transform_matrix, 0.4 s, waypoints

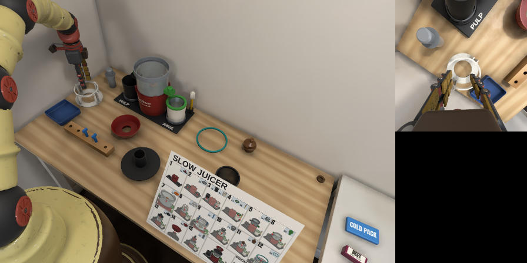R 678 386 105, -1 0 -100, -85 -52 1, 49. Base. Camera 8 -369 904, 61 17 -78, 37 -92 9
matrix: 0.523 -0.852 -0.007 0.678 -0.852 -0.523 -0.002 0.386 -0.002 0.007 -1.000 0.105; gripper: 0.049
base: 0.000 0.000 0.000

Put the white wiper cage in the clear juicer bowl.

matrix: 0.523 -0.852 -0.008 0.674 -0.852 -0.523 -0.002 0.382 -0.002 0.008 -1.000 0.087
